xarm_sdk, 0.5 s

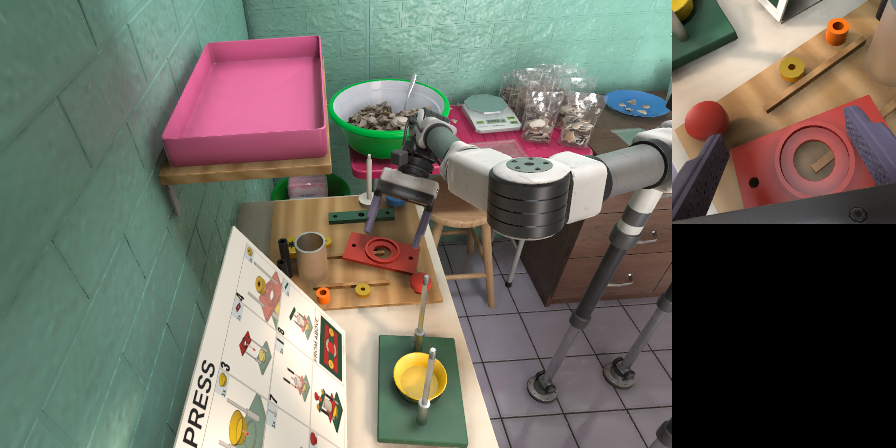R 688 -170 83, 50 55 -67, 78 -62 7, 87. Base. Camera 919 444 678, -15 -74 -65, -97 23 -5
arm.set_servo_cartesian([688.4, -169.6, 82.7, 173.7, -47.8, 55.9])
arm.set_gripper_position(675)
base.move(0.0, 0.0, 0.0)

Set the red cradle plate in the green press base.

arm.set_servo_cartesian([686.6, -215.1, 82.5, 172.6, -46.7, 67.1])
base.move(0.2, 0.2, 0.0)
